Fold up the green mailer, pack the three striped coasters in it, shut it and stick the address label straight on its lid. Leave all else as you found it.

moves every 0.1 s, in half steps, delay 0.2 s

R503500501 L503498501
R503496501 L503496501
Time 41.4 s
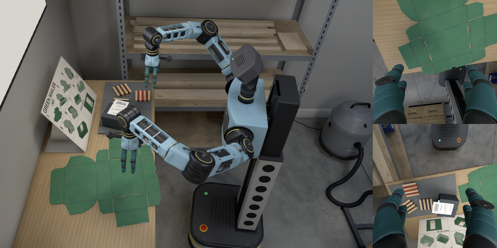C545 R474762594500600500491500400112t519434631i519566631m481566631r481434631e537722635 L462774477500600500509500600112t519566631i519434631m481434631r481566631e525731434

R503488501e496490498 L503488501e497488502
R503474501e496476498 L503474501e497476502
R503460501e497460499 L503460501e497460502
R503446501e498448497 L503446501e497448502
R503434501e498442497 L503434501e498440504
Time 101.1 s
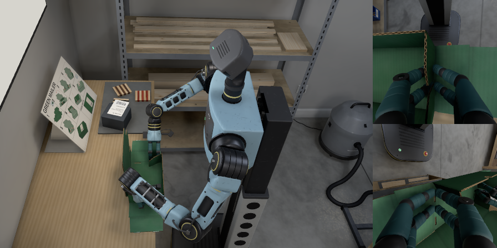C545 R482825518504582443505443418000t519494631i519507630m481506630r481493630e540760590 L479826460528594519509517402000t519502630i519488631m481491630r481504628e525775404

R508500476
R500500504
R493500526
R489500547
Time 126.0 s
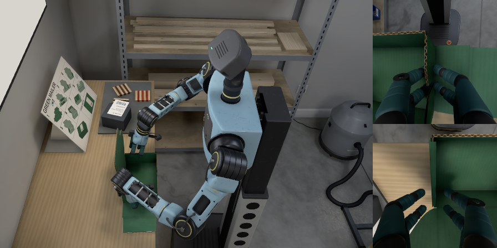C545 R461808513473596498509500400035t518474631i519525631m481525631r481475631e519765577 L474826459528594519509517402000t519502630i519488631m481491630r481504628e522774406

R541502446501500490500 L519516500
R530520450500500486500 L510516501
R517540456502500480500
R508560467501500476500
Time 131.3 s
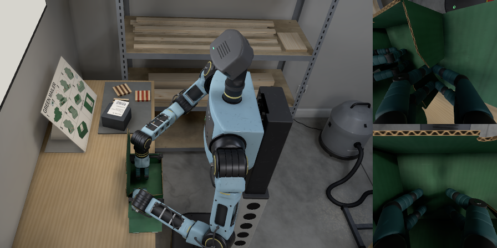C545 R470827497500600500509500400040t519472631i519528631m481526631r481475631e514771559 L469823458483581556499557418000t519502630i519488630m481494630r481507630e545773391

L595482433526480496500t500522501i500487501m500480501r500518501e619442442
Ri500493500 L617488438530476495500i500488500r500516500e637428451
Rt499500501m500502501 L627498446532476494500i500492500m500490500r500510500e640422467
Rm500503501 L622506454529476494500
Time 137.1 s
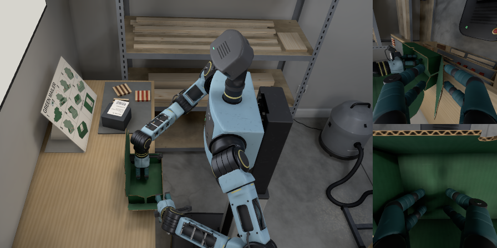C545 R470827497501600500509500400037t519474631i519528631m481525631r481475631e514771559 L496806441481568571518573434035t519525631i519474631m481475631r481525631e571747368

Ri500498501r500498501 L460488466489492497500
L450480463488492496500
L448486459488494496500
Rm500502500 L446502456490494495500
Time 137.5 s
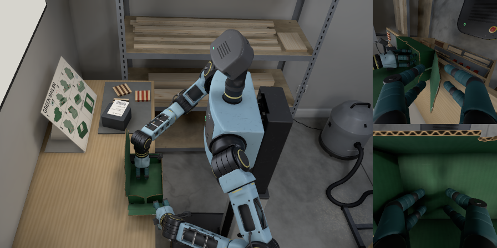C545 R470827497500600500509500400037t519474631i519527631m481525631r481475631e514771559 L493808436478570568522572434035t519525631i519474631m481475631r481526631e571747368

Ri500498500 L446518451491496496500
L441530447491496496500
Ri500497500 L442536445489496497500
Rt499502500 L438538442488496496500
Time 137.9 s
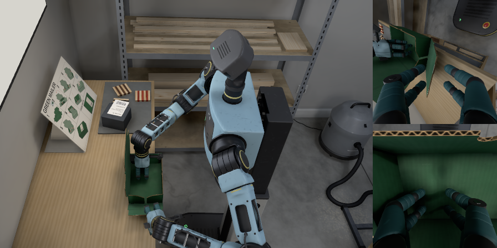C545 R470827497500600500509500400036t519475631i519527631m481526631r481474631e514771559 L485808429477574563526567430035t519525631i519474631m481475631r481526631e565747366

Ri500497501 L449532452489496497500
L465520467
Ri500496501
Rt500501500
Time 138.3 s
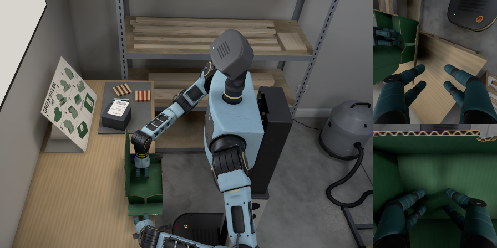C545 R470827497500600500509500400036t518475631i519527631m481526631r481474631e514771559 L476814420478578559528563428035t519525631i519474631m481475631r481526631e558750366

Rm500499500 L498500501
hold
Rt501501500
Ri500497500 L497506511506500501500
Rr500500501 L497518525516500507500
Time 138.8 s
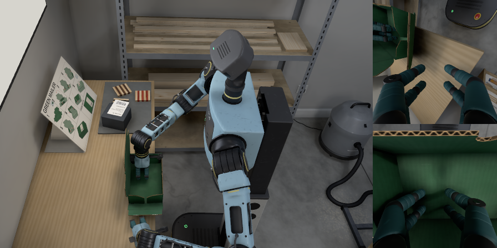C545 R470827497500600500509500400035t518475631i519526631m481526631r481473631e514771559 L474815418477579557529562427035t519525631i519474631m481475631r481526631e557751366

L496528538525500510500t500502500i500499501m500498500r500501501
Rr500501500 L495530545531500511500i500499501
L495518548531502511500t500504500i500496500m500496500r500504500
L493494549527506509500
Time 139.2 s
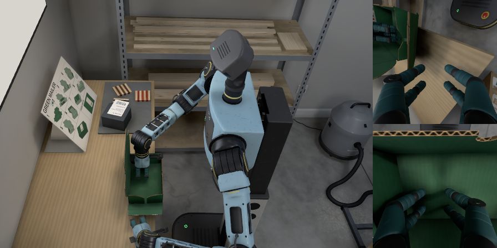C545 R470827497500600500509500400034t519475631i519526631m481525631r481473631e515771559 L474817421475573564527568432036t519526631i519474631m481474631r481526631e558753368

Rt500500501 L493472552522512509500t500506500i500493500m500494500r500507500
Ri500496500 L492458555521516508500i500494500r500505500
Rt500499500 L491456560519520507500t500506500i500493500m500493500r500506500
Rr500501500 L488460567514522508500
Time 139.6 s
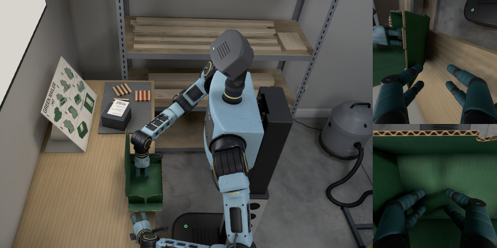C545 R470827497500600500509500400034t519475631i519526631m481525631r481474631e515771559 L473816429474561574521579442046t519531631i519469631m481469631r481531631e558759373

L486468572510524508500t500505500i500494500m500495500r500505500
Rm500501500r500502500 L484476576506526510500i500494500
L483482579503524512500t500504500i500492500m500496500r500505500
L483488579500522512500i500493500
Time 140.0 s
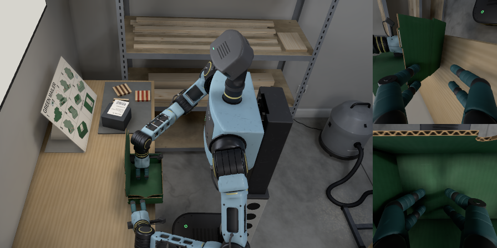C545 R470827497500600500509500400035t519475631i519526631m481525631r481473631e514771559 L471810439481554582511584447057t519537631i519464631m481463631r481536631e554762375

Rt500499501r500503501 L485498578496518512500t500503500i500493500m500497500r500503500
L487508577490512514500i500494499
Rt500498501 L490520570483500511500m500498500
L497526559475488506500
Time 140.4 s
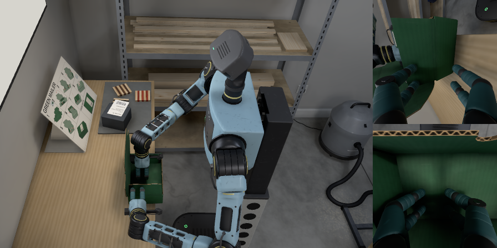C545 R470827497500600500509500400035t519475631i519526631m481526631r481473631e515771559 L469809451487554583499584446067t519541631i519458631m481460631r481540631e547766380

Rr500503500 L504530547468478501500t500498500i500503501m500504500r500496500
L506532539463474497500t500493499i500513500m500512499r500488499
L505532530458476498500t500484498i500527497m500525496r500475496
Rr500504500 L501532521454484498500t500472493i500544487m500541486r500460486
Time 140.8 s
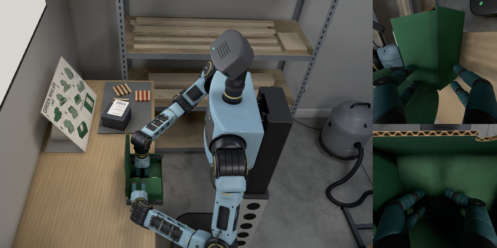C545 R470827497500600500509500400035t519475631i519526631m481526631r481473631e514771559 L468813460481564575500576435068t519540631i519457631m481461631r481539631e545769383

Ri500496500 L499528513451492498500t500479495i500534491m500529491r500472491
Rt500498500 L499522513455496495500t500486498i500514498m500510498r500484496
L499518510457498496500t500497500i500499501m500501500r500496500
Ri500501500 L500520507460500497500t500506501i500491502m500497501r500505502
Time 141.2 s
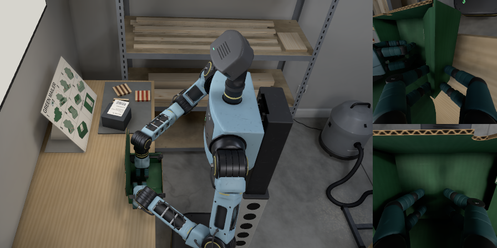C545 R470827497500600501509501400033t519473631i519523631m481526631r481476631e514771559 L469818461476580556507559419022t519523628i519485627m481486627r481517627e544771386

Ri500502501 L499520503462500496500t500504501i500495501m500500501r500504501
Rt500500501i500503501r500499500 L499518498462500496500m500502500
Ri500504501m500500501r500498500 L498514494464500495500t500490499i500515497m500512497r500487497
Rt500500501r500497501 L500512493465500496500t500477492i500532485m500530485r500470486
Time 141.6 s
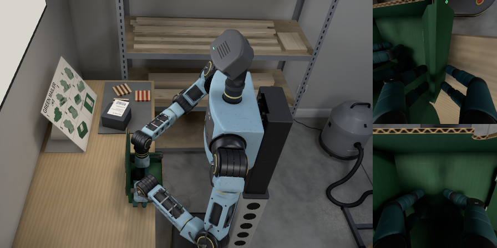C545 R470827497500600500509500400032t519473631i519522630m481526631r481478631e514771559 L469820462477590538508540409031t519525629i519479629m481481629r481519628e539773390

Ri500505502r500497501 L500512493464500495500t500478492i500532484m500531484r500470485
Rr500497501 L501512497459500495500t500482492i500531482m500531482r500470482
Ri500505502r500496501 L501516497454500494500t500487495i500526487m500526487r500474486
Ri500506502 L501520497451500493500t500489495i500523489m500522489r500476488
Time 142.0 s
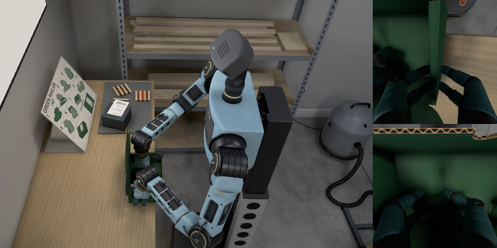C545 R470827498500600500509500400032t519474631i519523631m481526631r481477631e514771559 L469821462479596520509522403014t519516628i519486627m481486627r481514628e534774395

Ri500506501r500495500 L501520494456500494500t500480490i500532480m500531480r500465476
Ri500507501 L501520490t500478488i500534478m500533478r500462474
Ri500507501 L501518487t500477488r500461473
Ri500507501m500498501 L502518485491500496500r500461472
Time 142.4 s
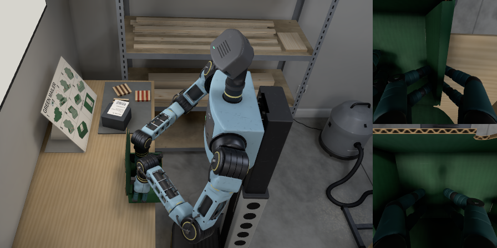C545 R470827498500600500509500400032t519475631i519523631m481527631r481475631e514771559 L468821462480598498510500400013t519517628i519488626m481490625r481516629e527775402

Ri500507501 L503516482
R502516499m500497500 L502516480
Rm500497500r500501500 L503516479493502497500
Rt499498501r500502500 L502514477
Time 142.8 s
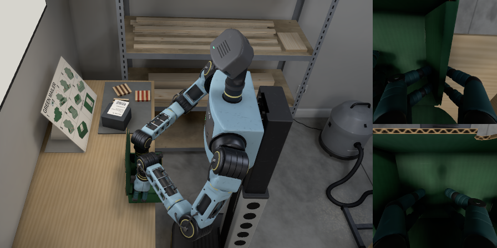C545 R470827498500600499509499400035t519475631i519526631m481527632r481472631e514771559 L468821462480598495510497401013t519517628i519488626m481490625r481516629e525775404

Rm500496500 L502514477496502498500
Rt500496501 L502512480503504498500
Rt500495501i500501500m500496499r500501500 L501510483511504498500
Ri500499500 L501510483515506498500
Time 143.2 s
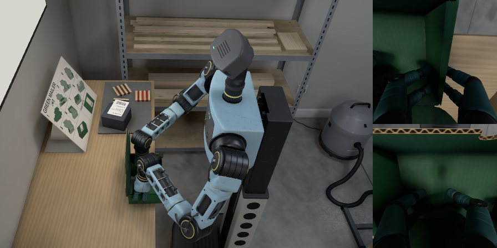C545 R470827497500600499509499400037t518477631i519530631m481526631r481474631e515771559 L469821461480598495510497401013t519517629i519488625m481490625r481516629e525775404

Rt500495501i500498500m500498500 L500508486513506499500
Ri500496500m500500501
Rt500495502i500496501m500502501r500499501
Ri500495500 Li500534478m500532478
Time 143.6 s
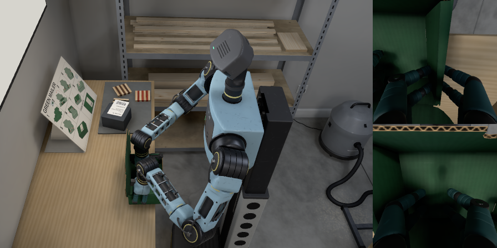C545 R470827498500600500509500400039t518475631i519531631m481523631r481475631e514771559 L469821460480598503508505400013t519517628i519488626m481490626r481516629e528775400

Rm500503500
Rt500495501i500494500m500503500
Rm500503500r500498501
Ri500493500
Ri500493500
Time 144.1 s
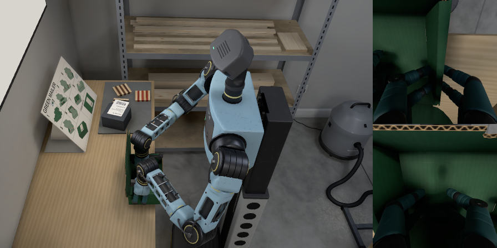C545 R470827497500600500509500400038t518475631i519529631m481525631r481475631e514771559 L469821460480598504508506400013t519517628i519488626m481489626r481516629e528774399

Ri500492500 L501508490
L501506490
Ri500492499 L501502490i500534477r500462473
Ri500491499 L501500490
Rr500498500 L501498490
Ri500491499
Li500535476m500533477
hold
Rt501497501
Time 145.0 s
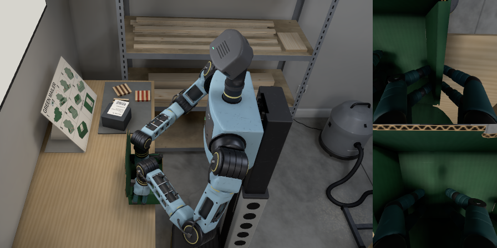C545 R470827497500600499509499400037t518474631i519527631m481526631r481474631e514772559 L469821460480598504508506400013t519516628i519487626m481489626r481515629e528774399

Ri500491499r500498501
hold
Ri500494499m500499500
Rt500496501
Ri500499499 L500498493
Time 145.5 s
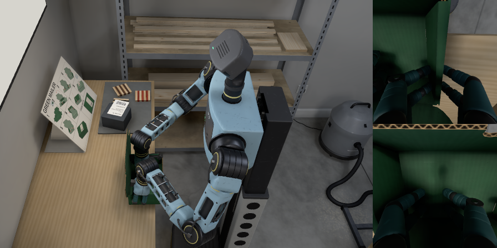C545 R470827497500600500509500400030t519475631i519521631m481527631r481475631e514771559 L469821460480598504508506400013t519516628i519487626m481489626r481515629e528774399

Ri500504500 L500494493
Ri500506501m500498500 L500492493
Ri500506501 L500488493
Rm500497501
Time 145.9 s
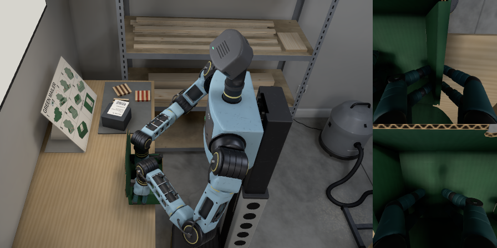C545 R470827497500600500509500400029t519475631i519521630m481527631r481474631e514771559 L469821460480598504508505400013t519516628i519487626m481489626r481515629e528774399

Ri500505501 L502490492
Rt499495501i500506501 Lt500478488i500535475m500534476r500462474
Ri500506501
hold
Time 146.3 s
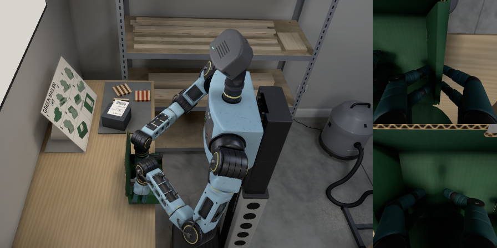C545 R470827497499600499509499400032t519475631i519523630m481527631r481474631e515771559 L469820460480598504508505400013t519516628i519488627m481489626r481515629e528774399

Ri500504501m500497500
Rt500497501 L501494497
hold
Rt500498501m500499501 Lt500480489i500526481m500528479
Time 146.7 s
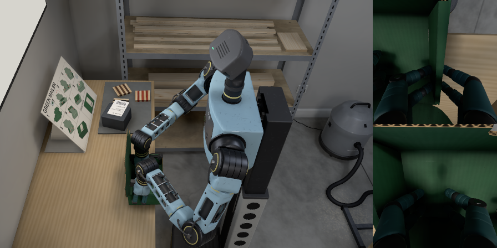C545 R470827497500600499509499400037t518473631i519526631m481524631r481474631e515771559 L469820459480598504508505400009t519516628i519491626m481492626r481515629e528774399

Rm500500501 L500496500t500485492i500520486m500523484r500469480
Rt500499501i500504502 L500498500499500498500t500488495i500517490m500520488r500473484
L500502500497502499500t500489496i500514492m500517490r500476487
Rt501499501m500500501 L502504499494502499500t500491496i500513493m500516491r500477488
Rm500500501r500499500 L502506499494502499500t500492497i500511494m500514492r500479489
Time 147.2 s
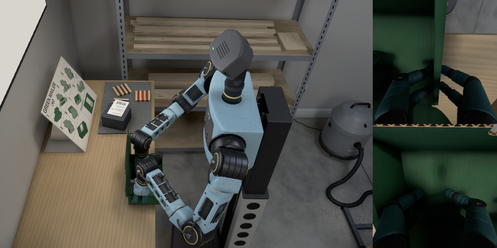C545 R470827497500600499509499400037t518473631i519526631m481524631r481474631e515771559 L469820459481598503508504400004t519514628i519495625m481494625r481513629e528774399

Rt501499500i500503501 L502506499493502500500t500494498i500509495m500512494r500482491
Rm500501500 L501508502490500499500t500498499i500505498m500507497r500487494
Rt501500500r500501500 L500512504483500499500t500501501i500501500m500503499r500491497
L500516504477498498500t500502501i500498501m500501500r500495498
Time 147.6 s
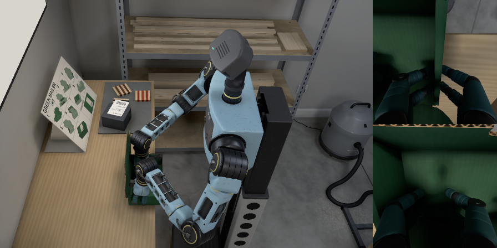C545 R470827497500600500509500400037t518473632i519526631m481525631r481473631e514771559 L469821459481598500507502400005t519515628i519494625m481494625r481514629e527774400

L500520507473496498500t500503501i500497501m500499501r500496498
Rm500502501 L500518507477496498500t500493497i500509496m500509496r500482491
L502510506485498498500t500481491i500524485m500523485r500468480
L502504503t500478488i500528480m500528480r500464474
